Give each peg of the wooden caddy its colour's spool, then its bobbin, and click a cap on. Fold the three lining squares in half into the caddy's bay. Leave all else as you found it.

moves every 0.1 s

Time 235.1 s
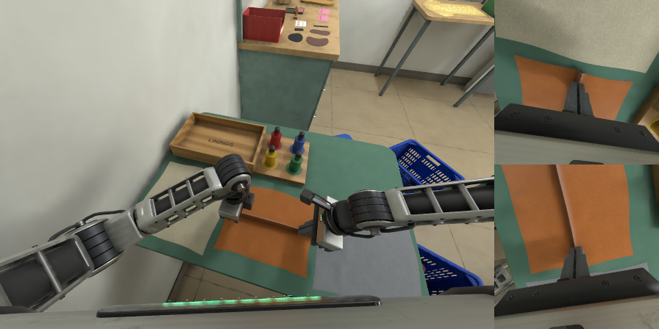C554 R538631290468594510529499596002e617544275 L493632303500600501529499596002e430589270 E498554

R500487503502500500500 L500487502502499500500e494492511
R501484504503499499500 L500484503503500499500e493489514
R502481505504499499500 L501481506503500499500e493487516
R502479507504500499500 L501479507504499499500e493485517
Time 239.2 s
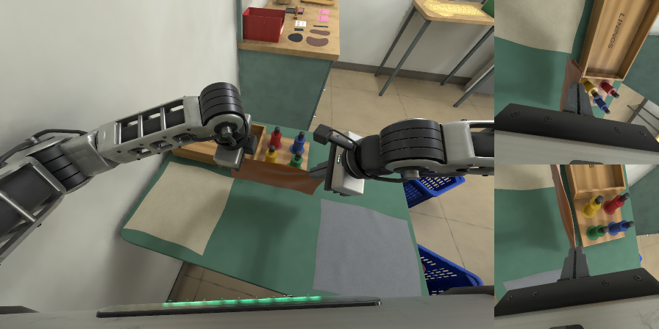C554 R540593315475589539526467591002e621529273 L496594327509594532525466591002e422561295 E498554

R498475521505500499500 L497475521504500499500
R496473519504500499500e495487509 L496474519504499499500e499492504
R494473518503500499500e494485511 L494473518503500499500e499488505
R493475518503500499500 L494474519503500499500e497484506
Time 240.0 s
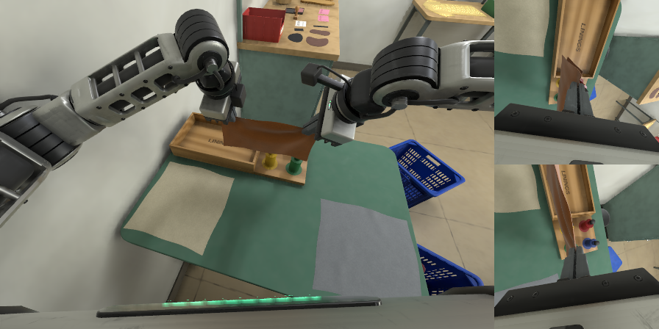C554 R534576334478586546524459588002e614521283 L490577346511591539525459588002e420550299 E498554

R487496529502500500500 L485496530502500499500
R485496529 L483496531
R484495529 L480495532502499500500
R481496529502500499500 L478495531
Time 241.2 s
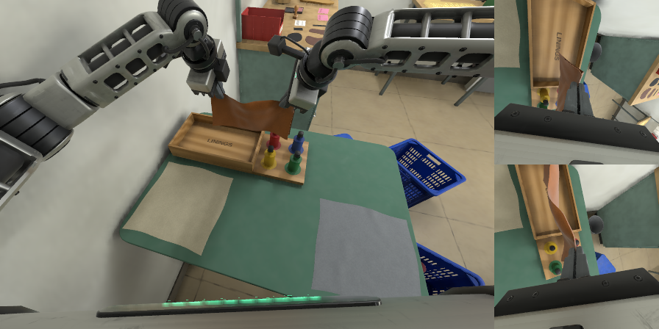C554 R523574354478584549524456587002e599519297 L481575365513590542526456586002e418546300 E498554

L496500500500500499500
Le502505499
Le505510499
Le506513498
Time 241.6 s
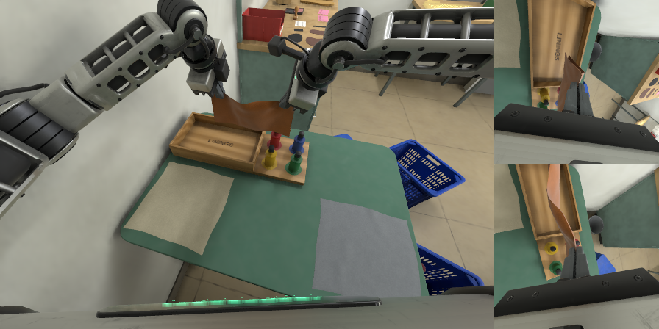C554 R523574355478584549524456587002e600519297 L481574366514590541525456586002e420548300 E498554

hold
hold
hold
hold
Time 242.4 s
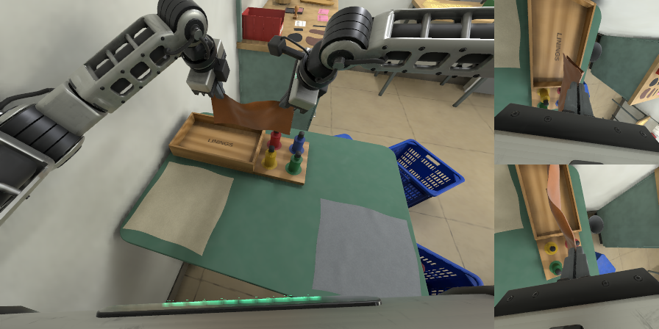C554 R523574354478584549524456587002e600519297 L481575365514590541525456586002e421550300 E498554

hold
hold
hold
hold
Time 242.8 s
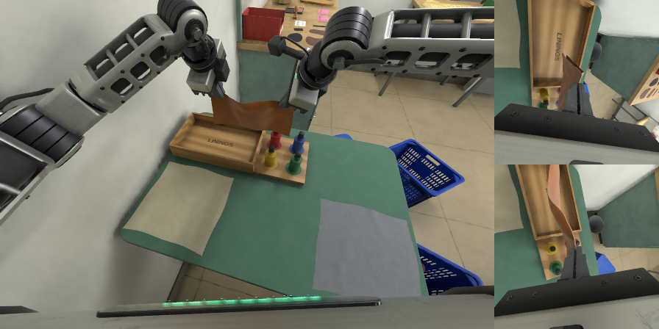C554 R523574354478584549524456587002e600519297 L481575365514590541525456586002e421550300 E498554

hold
hold
hold
hold
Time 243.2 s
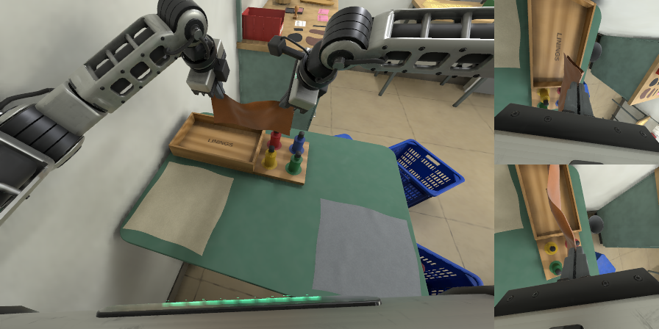C554 R523574354478584549524456587002e600519297 L481575365514590541525456586002e421550300 E498554

hold
Le503505499
Le509514498
Le515520497
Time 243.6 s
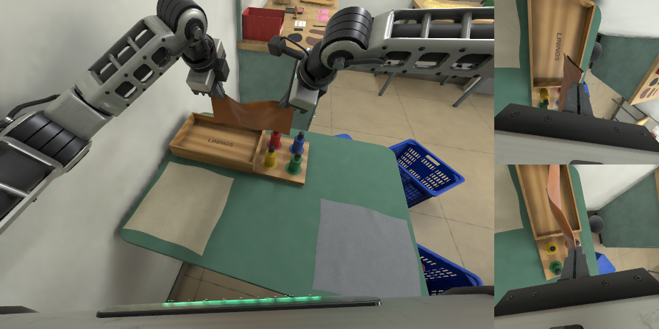C554 R523574354478585549524456587002e600519297 L481575365514590541525456586002e423552299 E498554

Le518522496
Le519521495
Le521520495
Le519516495
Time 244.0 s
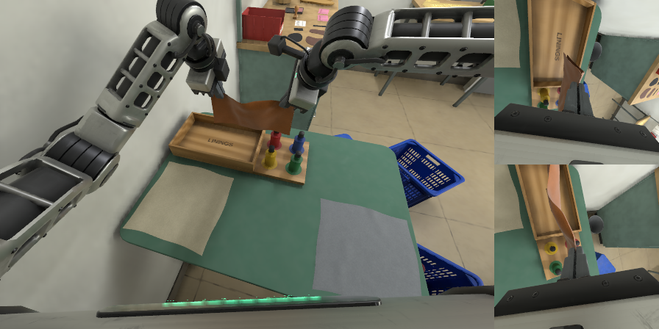C554 R523573354478584549524456587002e600519297 L481574365514590541525456586002e431562297 E498554

hold
hold
hold
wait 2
B495500500
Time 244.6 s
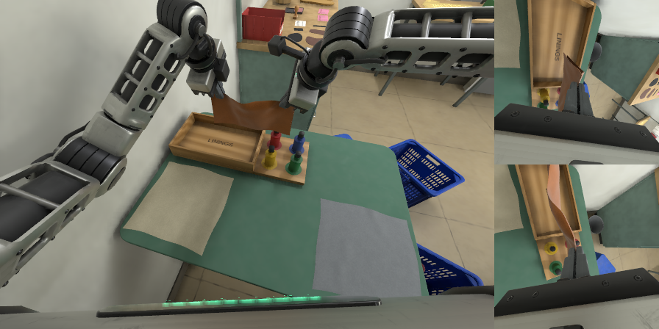C554 R523574354478584549524456587002e600519297 L481575365514590541525456586002e433564297 E498554

B483500500
B471500500
B469500501
B480500501
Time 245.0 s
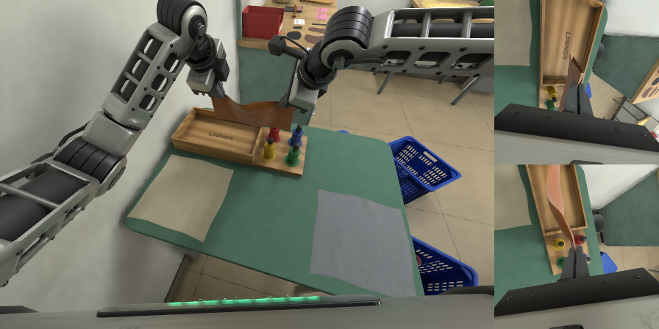C554 R523573355478584549524456587002e600519298 L481574366514590542525456586002e433564298 E498554

hold
hold
R500501502499500500500
hold
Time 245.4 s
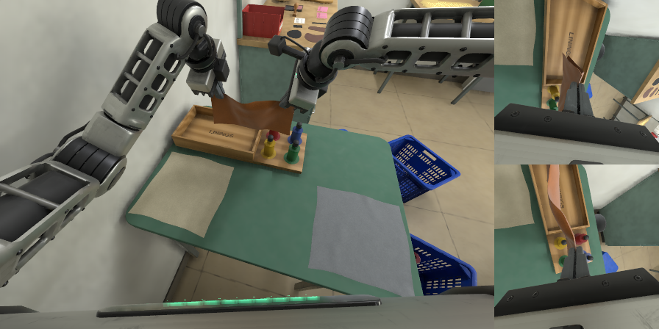C554 R523574354478585548524457587002e600519297 L481575365514590541525456586002e433563296 E498554

R500499499
hold
hold
hold
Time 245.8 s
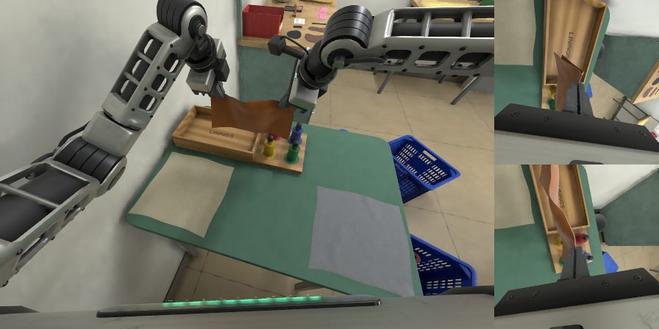C554 R523574354478585548524457587002e600519297 L481575365514590541525456586002e433564297 E498554

hold
hold
hold
hold
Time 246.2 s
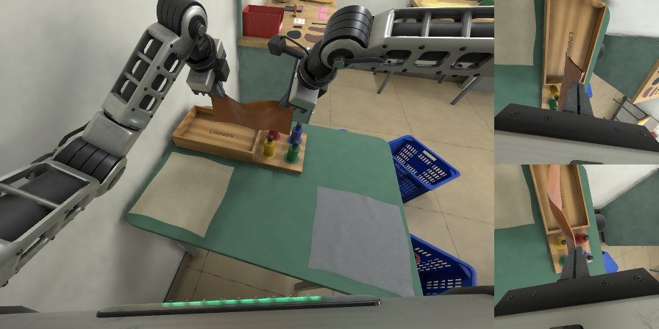C554 R523574354478585548524457587002e600519297 L481575365514590541525456586002e433564297 E498554

hold
hold
hold
hold
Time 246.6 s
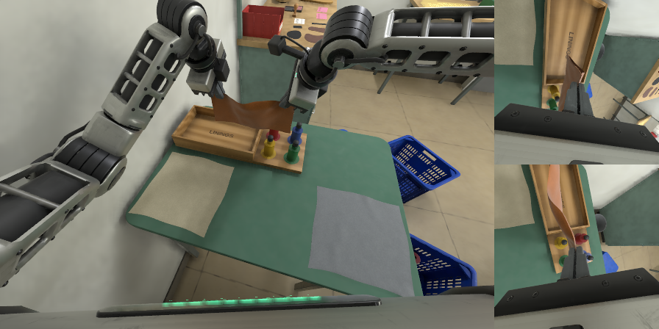C554 R523574354478585548524457587002e600519297 L481575365514590541525456586002e433564297 E498554

hold
hold
R499500501 L498499502e495495502
R495500506 L494499507501499500500e490490504
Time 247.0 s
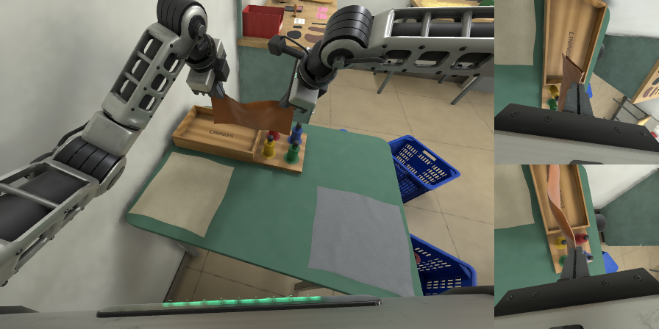C554 R523574355478585548524457587002e600519297 L481574366514590541525456586002e433563297 E498554

R491500511501500500500 L490500513e487487505
R487500516 L486501517500499500500e488486505
R485500519501500500500 L483500520501499500500e491487504
R483500521501500500500 L482500522e495490503
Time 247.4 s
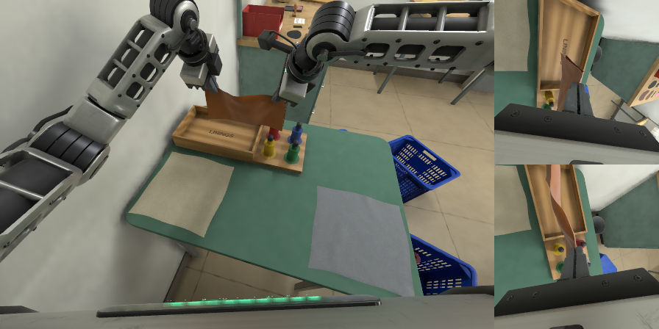C554 R518574361478584549524456586002e594519301 L476574373513590543524456586002e428557299 E498554

R483501522 L481501523
R483501523502500500500 L480500524501499500500
R483501523 L481500523
R483501522501500499500 L482500522502500500500
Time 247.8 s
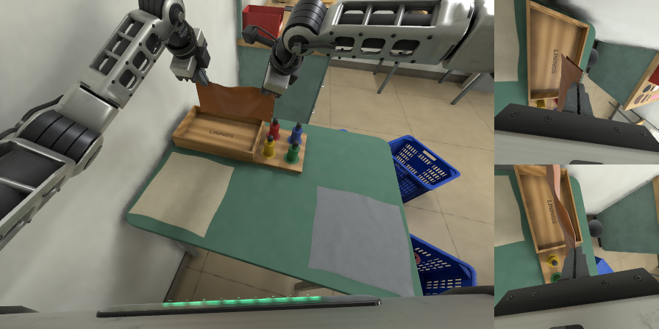C554 R510574371478584550524455586002e584520306 L467575383513589543523455586002e427553301 E498554

R483501521 L482501522
R483501521501500500500 L481501522
R484501521 L483502522501500500500
R486505520502500500500 L485505520
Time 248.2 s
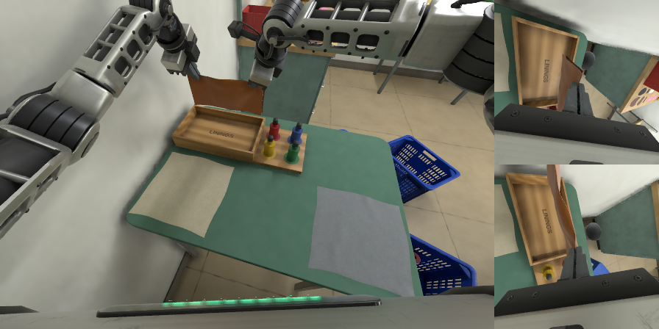C554 R503575380479583551524454586002e573522310 L459576392513589544524454585002e429548303 E498554

R489510517 L487510517
R493517513 L491517513
R496521510 L495522509
R498526506 L498526506
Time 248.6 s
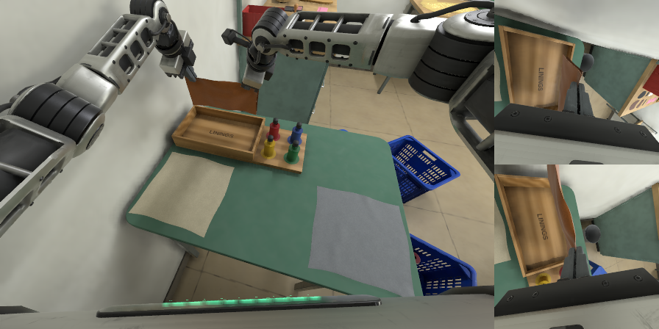C554 R500581386479583552524453585002e566527311 L455582398513589545524453585002e432545304 E498554

R498526504 L498527505
R500525502 L499525503
R500522501 L500521501
R500518500 L500518500
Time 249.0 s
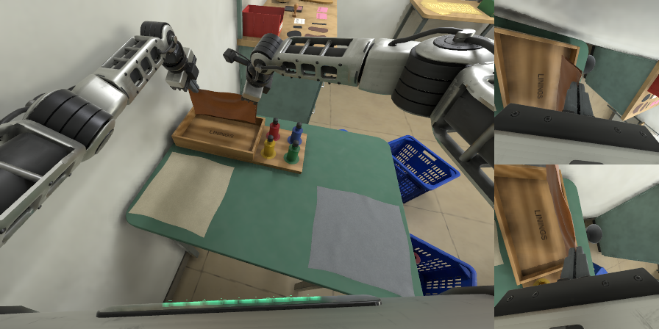C554 R499592387479583552524453585002e564532311 L455593399513588545524453585002e434548304 E498554

R500514500 L500515500
R500510500 L500510500
R500507500 L500505500
L500502500
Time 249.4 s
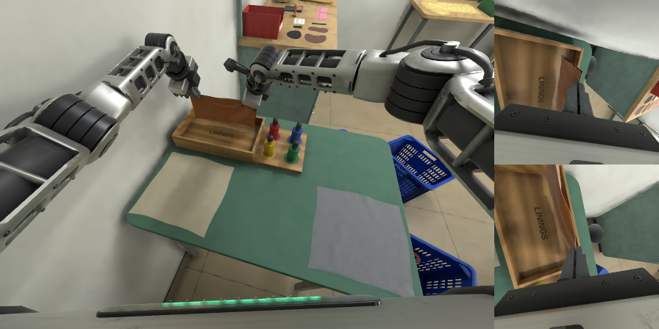C554 R499597387479583552524453585002e563535311 L455598399513588545524453585002e435549304 E498554

hold
hold
hold
hold
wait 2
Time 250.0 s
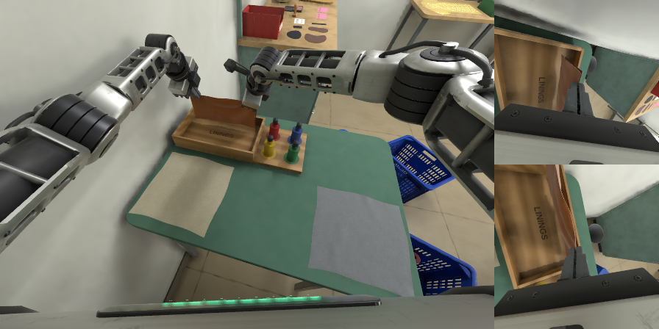C554 R499597387479583552524453585002e563535311 L455598399513588545524453585002e435549304 E498554

R500502501 L501502501
R501504502 L501505501
R501508502 L501508502
R500510501 L500510502
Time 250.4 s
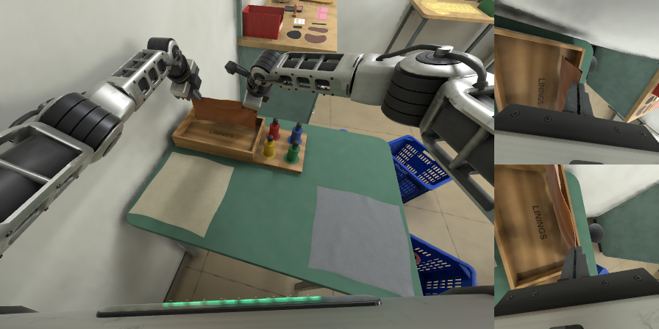C554 R500599388479583552524453585002e562536311 L455600400513588545524453585002e437549304 E498554

R499512499 L500511500
R498512496499500500500 L499511496
R498511492 L497511492
R497510490499500500500 L496510490499500500500
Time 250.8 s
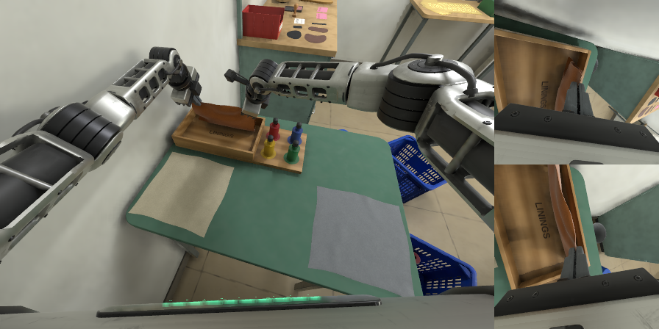C554 R499604386479583551524454585002e562539311 L454605398513589545524453585002e436552303 E498554

R497510489499500500500 L497510489e491516493
R497510489499500501500 L497510489498500501500e493514493
R497510489499500501500 L497510489
R497509489498500500500 L497509489
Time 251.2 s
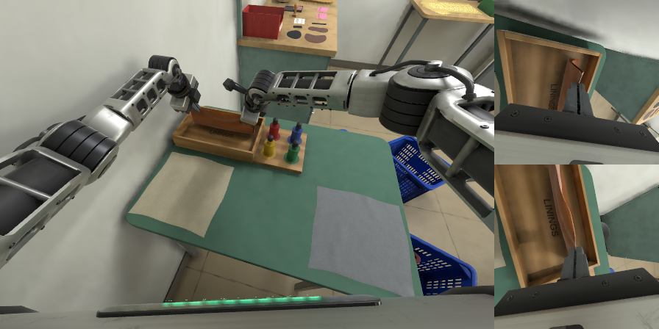C554 R497608381478584550524455586002e563540310 L453609393512590543524455586002e432558299 E498554

R497509489498500500500 L496510489499500500500
R497510489 L497510489498500500500
R498511489498500501500 L497510489498500500500
R497510489 L498510489498500501500
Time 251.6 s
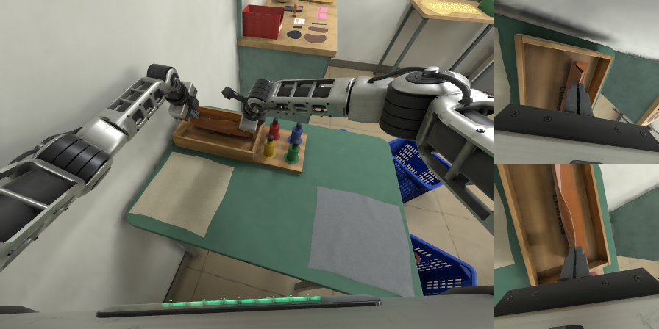C554 R496612377478585548524458587002e564542310 L452613389512590541524457587002e428562296 E498554

R497510490498500501500 L497511490497500501500
R497510490497500500500 L497510490497500501500
R497511490497500500500 L497511490497500500500
R496511490497500501500 L497511490497500500500
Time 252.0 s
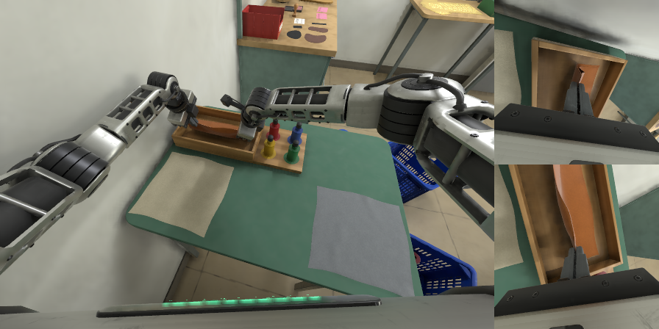C554 R495617372477587544525462589002e563544310 L451618384511592537524462589002e426565294 E498554

R497511490497500501500e498502500 L497511491497500501500
R497511491497500501500 L497511491497500501500
R497511492497500501500 L498512491497500501500
R498512492497500501500 L498512492497500501500
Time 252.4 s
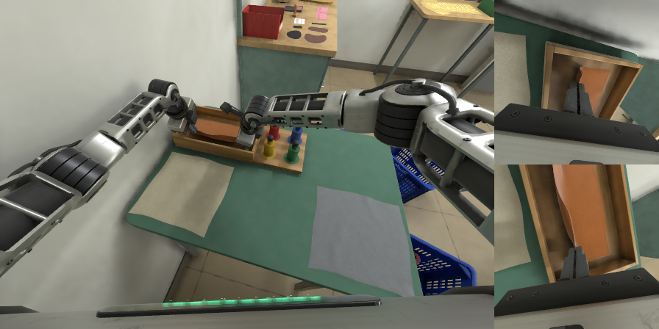C554 R494622368476588540525466591002e563546309 L450623380509594533525466591002e425567293 E498554

R498511493497500501500 L498511494498500501500
R499509494 L499509495498500501500
R499506496499500500500 L499507496
R500504498499500500500 L500504497499500500500
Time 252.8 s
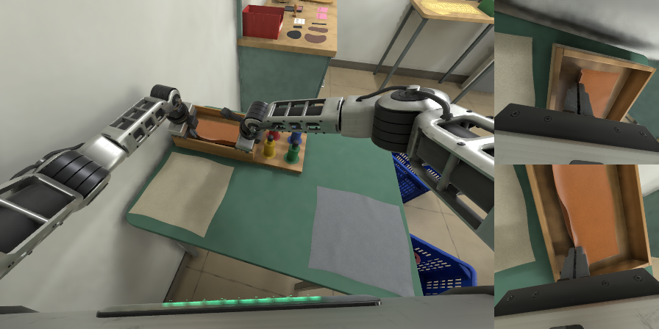C554 R493626366475589538526468591002e562548309 L449627378508595530525469591002e425568292 E498554

R500502499 L499502499
hold
hold
hold
Le505504499
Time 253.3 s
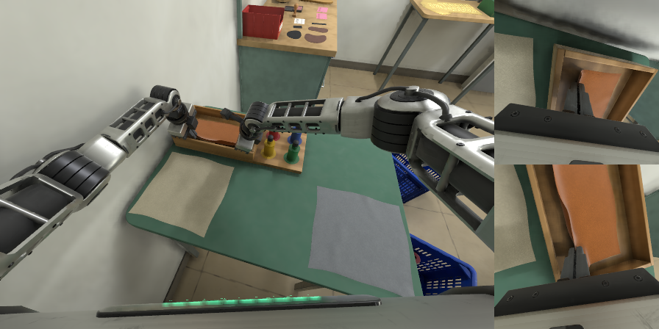C554 R493626365475589537526469592002e562548309 L449627378508595530525469592002e425568292 E498554

Le509507497
Le511509497
Le512509497
Le513508497
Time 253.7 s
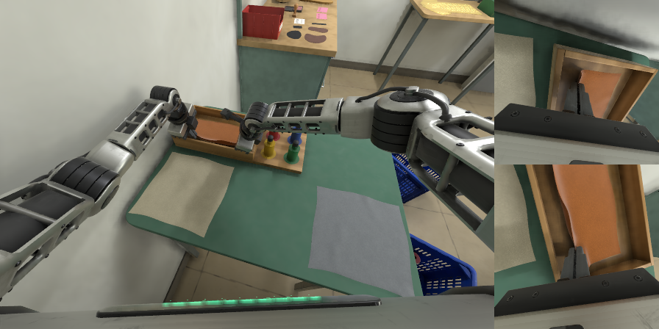C554 R493626365475589537526469592002e562548309 L449627378509595530525469592002e429571291 E498554

Le513507498
Le512506498
hold
hold
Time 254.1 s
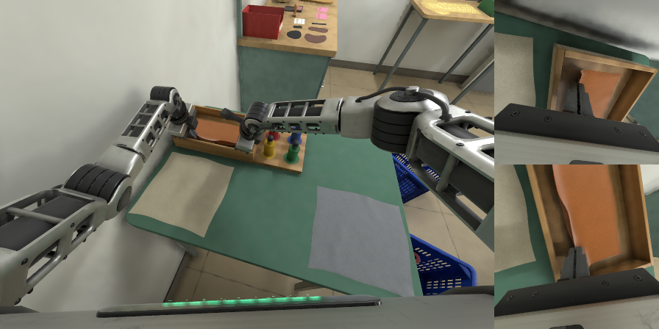C554 R493626365475589537526469592002e562548309 L449627378508595530525469592002e434574290 E498554

hold
R500500500500500500515 L500500500500500500515
hold
hold
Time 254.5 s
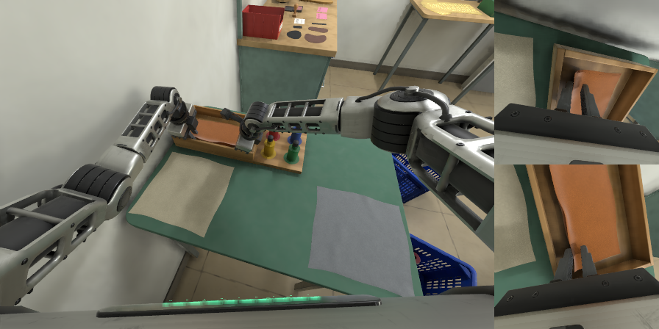C554 R493626365475589537526469591017e562548309 L449627378508595530525469592017e434574290 E498554

hold
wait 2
R500498500 L500498500
R499495499 L500495499
R499491498 L499491498e492499499
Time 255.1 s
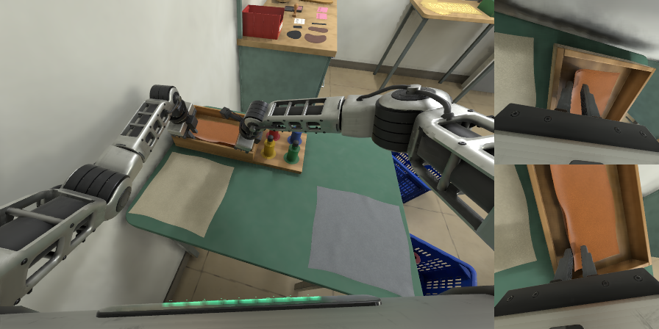C554 R493625365475589537526469592017e562548309 L449625378508595530525469592017e434574290 E498554

R500488498 L499488497e489498500
R501485498 L501485498e490496501
R502484499499500500503 L503484499499500500503e491493503
R504484500 L504484500e492491505
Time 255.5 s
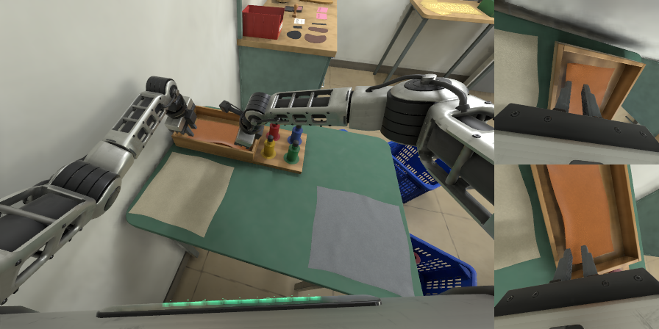C554 R494618365475590537526469592020e565544309 L449619377508595529525469592020e429572290 E498554

R505485501499499501503 L504484501499500500500e493490506
R505487501 L505486501e495491506
R504489501 L504489501499500500500e497492505
R503492501 L503493500
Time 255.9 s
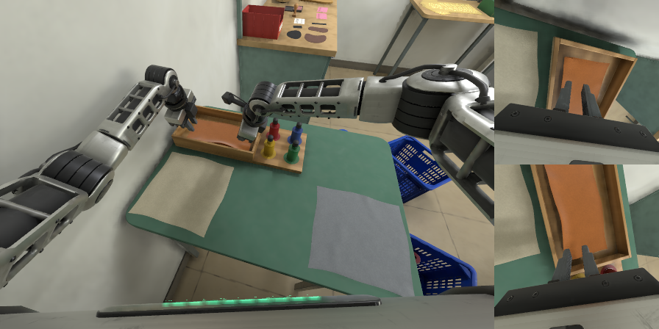C554 R495613365474590536525470592021e568541310 L451614377508596528525470592020e427568292 E498554

R502495500 L502495501500500500505
hold
R500499500500501500504
L500500500500500500497
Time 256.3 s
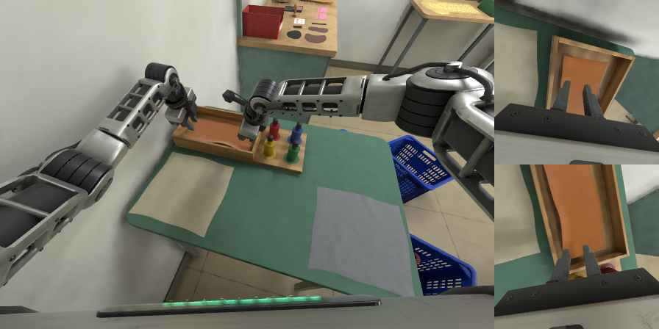C554 R496612365474590536526470592025e569540310 L452613377508596528525470592025e427567293 E498554

R499500500500500500497
hold
hold
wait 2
B496500500
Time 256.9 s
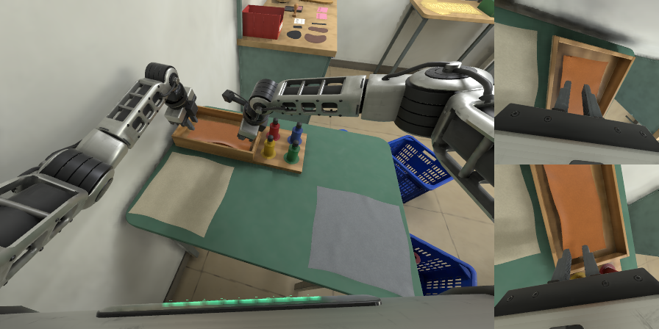C554 R496612365474590536526470592022e569540310 L452613377508596528525470592022e427567293 E498554

B484500500
B468500500
B455500500
B448500500
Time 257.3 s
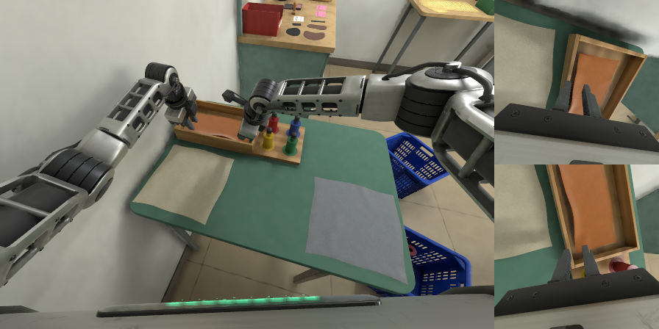C554 R496612365474590536526471592022e569540306 L452613377508596528525471592022e427567290 E498554

B449500501
B458500501
B472500500
B488500500
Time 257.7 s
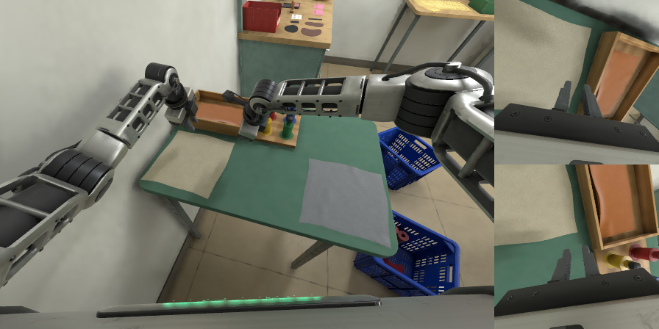C554 R496611365474589536526470592022e569540310 L452612378508595529525470592022e427568294 E498554

hold
hold
hold
hold
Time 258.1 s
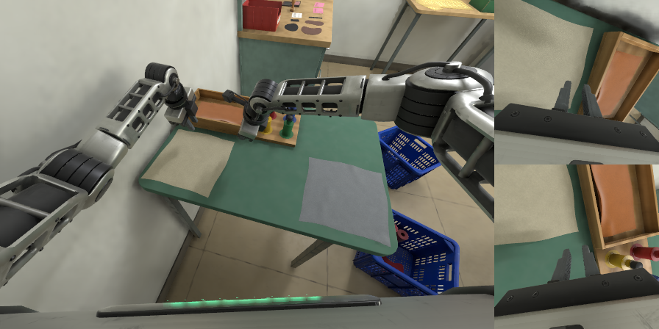C554 R496612365474590536526470592022e569540309 L452613377508596528525471592022e427567293 E498554

hold
L500500500
hold
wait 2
R499500500500500500505 L499500500500500500505
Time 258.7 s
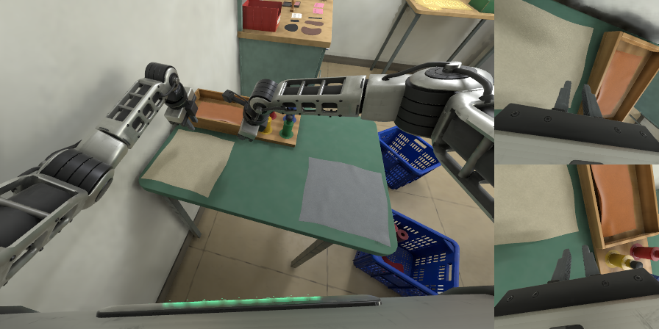C554 R496612365474590536526470592022e569540310 L452613377508596528525470592022e427567293 E498554

R497501498499500500508 L497501499499500500508
R490504494496500501500 L490504494496500501500
R482507490494500502507 L482507490494501502507
R476509487493501502500 L476509488493501502500
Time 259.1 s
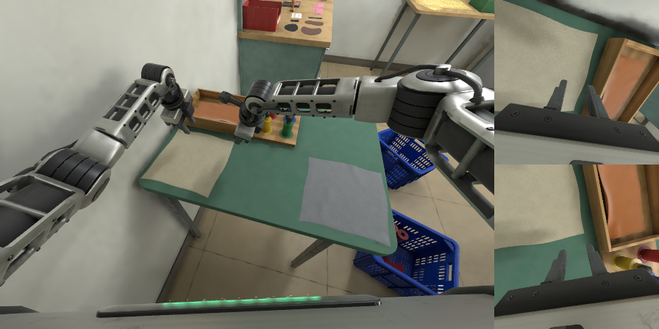C554 R493613363473591533526474593037e565542310 L449614376507597525526474593037e425567293 E498554

R474509486492501502507 L473509487492501502507
R473509486492501502500 L473509486491501502500
R474510485492501502503 L475509487492501503503
R477512486492500502500 L478513487493501503500
